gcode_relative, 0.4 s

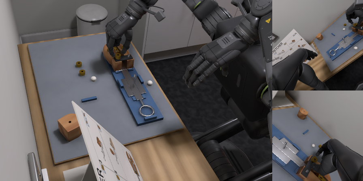R 479 -172 102, 0 -1 -100, 97 24 0, 13, tips 16 27 124, 15 67 125, 6 43 73, -10 40 63, -22 39 56. L 310 105 209, 0 0 -100, -100 0 0, 96, tips 15 12 123, 21 -106 124, 4 -106 125, -13 -107 122, -28 -104 102. Camera 715 605 718, -27 -66 -70, -95 30 9

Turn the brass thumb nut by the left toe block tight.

T1 G91 G1 X0.0 Y0.2 Z-0.2 A0.1 B0.0 C40.1 S13.4
T1 M100 (middle) 0.0 -0.2 1.0
T1 M100 (ring) 0.0 0.2 2.3
T1 M100 (little) 0.7 0.0 2.3
T2 G91 G1 X0.3 Y-0.3 Z-0.1
